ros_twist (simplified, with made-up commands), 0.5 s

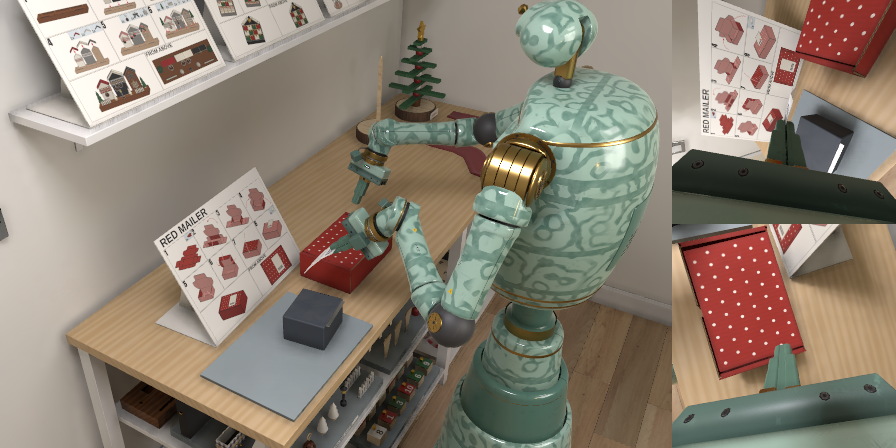R 572 -132 144, 20 37 -91, 98 -9 18, 0. L 445 194 213, 77 7 -64, -63 -7 -77, 0. Base. Camera -242 1354 1143, 43 -72 -54, -86 -52 1

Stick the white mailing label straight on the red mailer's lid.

right_twist: {linear: {x: 0.002, y: 0.017, z: 0.001}, angular: {x: 0.00, y: 0.00, z: 0.00}}
right_gripper: {position: 0.000}
left_twist: {linear: {x: 0.080, y: -0.194, z: 0.000}, angular: {x: 0.00, y: 0.04, z: -0.09}}
left_gripper: {position: 0.000}
cmd_vel: {linear: {x: 0.000, y: 0.000}, angular: {z: 0.000}}
